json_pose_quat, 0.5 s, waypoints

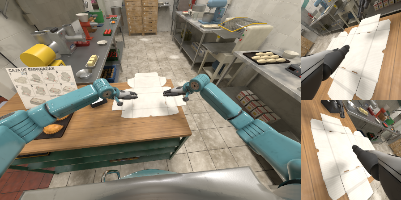R 504 -203 136, -9 -6 -99, 83 55 -10, 27, tips 55 104 74, 27 140 101, 5 151 106. L 504 110 134, -9 6 -99, -83 55 10, 30, tips 55 -104 74, 27 -143 97, 4 -153 103. Base. Camera 104 -7 640, 65 -6 -76, -9 -100 0
{"right": {"position": [0.504, -0.203, 0.136], "rotation": [0.024, -0.473, -0.879, 0.046], "gripper": 0.027, "thumb": [0.055, 0.104, 0.074], "index": [0.027, 0.140, 0.101], "middle": [0.005, 0.151, 0.106]}, "left": {"position": [0.504, 0.110, 0.134], "rotation": [0.026, 0.471, -0.881, -0.046], "gripper": 0.030, "thumb": [0.055, -0.104, 0.074], "index": [0.027, -0.143, 0.097], "middle": [0.004, -0.153, 0.103]}, "base": [0.000, 0.000, 0.000]}

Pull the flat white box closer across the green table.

{"right": {"position": [0.507, -0.196, 0.070], "rotation": [0.024, -0.463, -0.885, 0.046], "index": [0.027, 0.143, 0.097], "middle": [0.004, 0.154, 0.101]}, "left": {"position": [0.507, 0.109, 0.070], "rotation": [0.024, 0.460, -0.886, -0.045], "gripper": 0.029, "middle": [0.004, -0.153, 0.102]}}
